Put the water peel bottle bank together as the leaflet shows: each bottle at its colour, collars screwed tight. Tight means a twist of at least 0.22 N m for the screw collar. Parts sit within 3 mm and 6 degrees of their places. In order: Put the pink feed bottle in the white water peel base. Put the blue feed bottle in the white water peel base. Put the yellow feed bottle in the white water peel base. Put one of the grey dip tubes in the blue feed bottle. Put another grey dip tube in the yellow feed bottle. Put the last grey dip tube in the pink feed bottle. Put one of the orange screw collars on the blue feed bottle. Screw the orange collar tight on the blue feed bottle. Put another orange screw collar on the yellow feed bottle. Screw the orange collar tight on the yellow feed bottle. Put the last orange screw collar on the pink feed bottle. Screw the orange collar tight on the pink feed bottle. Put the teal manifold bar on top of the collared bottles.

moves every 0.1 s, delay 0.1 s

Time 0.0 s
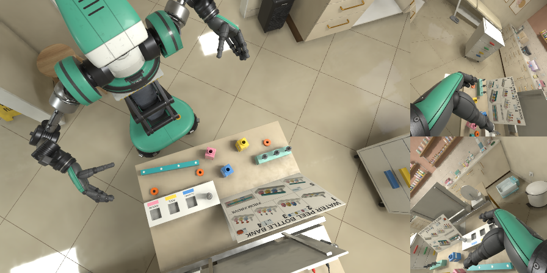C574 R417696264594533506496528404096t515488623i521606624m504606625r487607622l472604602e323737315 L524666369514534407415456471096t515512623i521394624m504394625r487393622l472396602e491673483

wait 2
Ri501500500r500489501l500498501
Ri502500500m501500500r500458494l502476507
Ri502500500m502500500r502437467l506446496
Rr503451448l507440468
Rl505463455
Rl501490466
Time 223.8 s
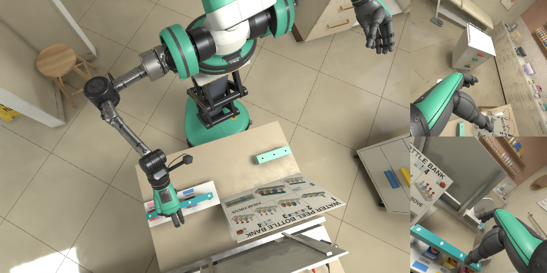C574 R473705243500597477532478408094t515492624i524601626m506601626r490540566l479539560e410679339 L630643360503535406412456481096t515512623i521394624m504394625r487393622l472396602e619652475

done
